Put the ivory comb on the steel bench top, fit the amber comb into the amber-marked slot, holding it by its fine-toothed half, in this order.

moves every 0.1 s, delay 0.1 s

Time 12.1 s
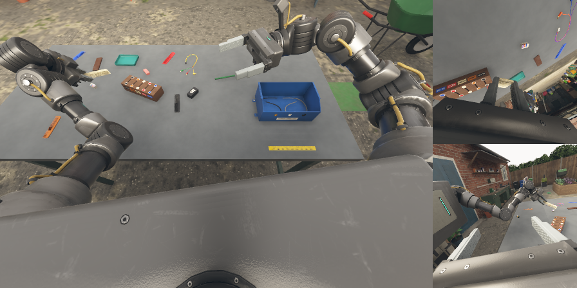C564 R509562342407511466466498594110e620573320 L364605380498577564431453554026e416602302

L475520485504486470500
L475525486503487470500
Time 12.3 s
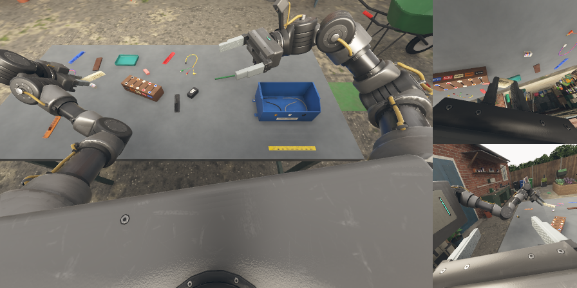C564 R509562342407511466466498594110e620573320 L358609377507573568417467544026e416599304

L481535489502490477500
L487544492500493485500
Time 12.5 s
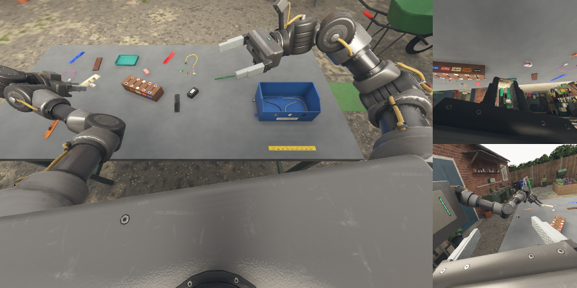C564 R509562342406511466466498594110e620573320 L353614373517569571407486535026e413596305

L493542495500496492500
L498531498
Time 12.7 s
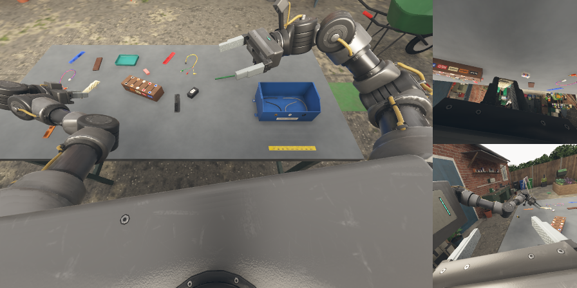C564 R509562342406511466466498594110e620573320 L350624372521566572405498530026e411596304

L500516499
hold
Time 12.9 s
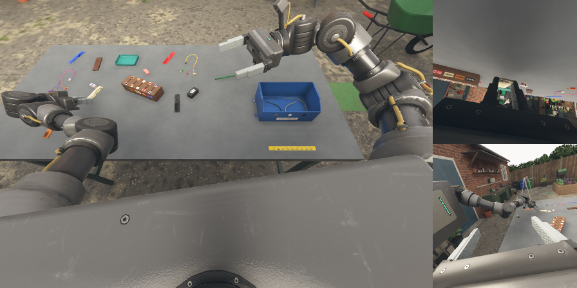C564 R509563342407511466466498594110e620573320 L350631371522565573404500529026e410598303

hold
hold
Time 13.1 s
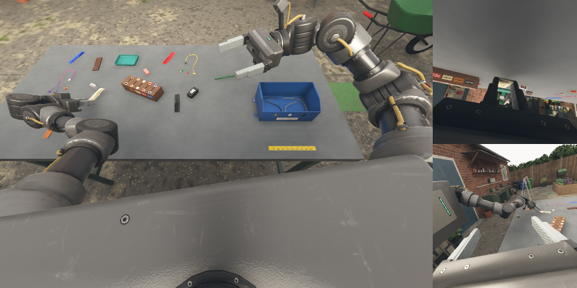C564 R509563342407511466466498594110e620573320 L349632371522565573404500529026e410598303

L500507500498500500500
L500514501496500501500
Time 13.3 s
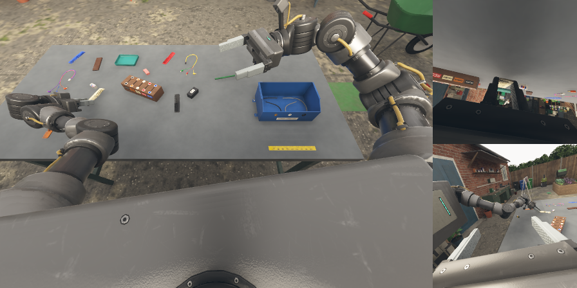C564 R509562342407511466466498594110e620573320 L349632371521565572404500529026e410598303

L500514500
L500509500
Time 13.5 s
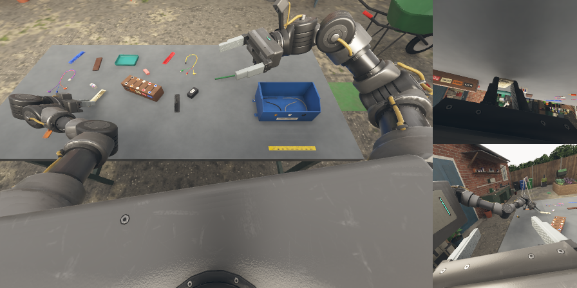C564 R509562342407511466466498594110e620573320 L349635371521568571404500529026e409599301

L500504500
L500501500500500500520
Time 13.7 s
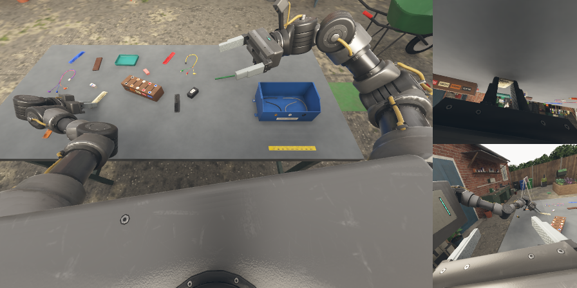C564 R509562342407511466466498594110e620573320 L350637371521568570404500529026e409600301

hold
hold
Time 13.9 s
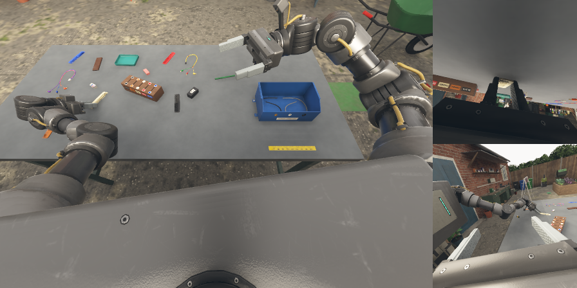C564 R509562342407511466466498594110e620573320 L349638371521568570404500529030e409600301

hold
hold
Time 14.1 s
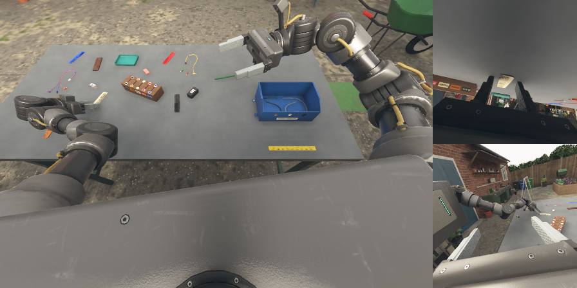C564 R509562342407511466466498594110e620573320 L349638371521568570404500529046e409600301

hold
L500488500
L500474500
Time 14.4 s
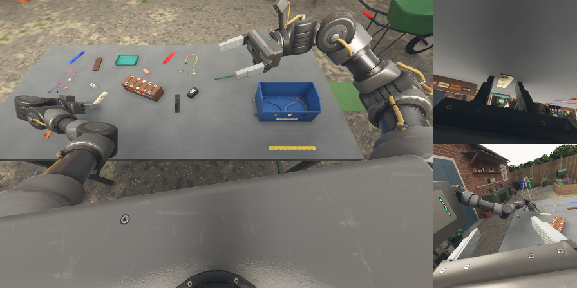C564 R509562342407511466466498594110e620573320 L349638371521568570404500529046e409600301

L499461498
L497457494499499500503
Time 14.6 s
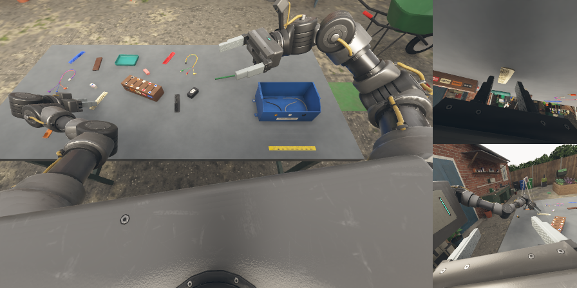C564 R509563342407511466466498594110e620573320 L349632371521568570404500528046e409599302

L485465482497497500500
L473480468495495501500
